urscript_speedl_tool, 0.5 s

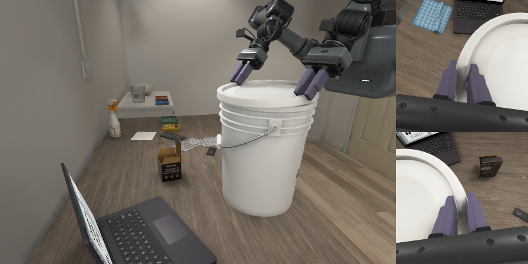R 138 99 824, -56 78 -29, -45 1 89, 21. L 272 100 581, -56 78 -28, -46 -1 89, 21. Base. Camera 489, 0 33 94, 100 0 0

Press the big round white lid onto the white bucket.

speedl(in_tool([-0.022, 0.000, 0.009, 0.00, 0.07, 0.00]), a=5) # right
rq_move(255) # right
speedl(in_tool([-0.022, 0.000, 0.009, 0.00, 0.08, -0.01]), a=5) # left
rq_move(255) # left
set_base([0.000, 0.000, 0.000])
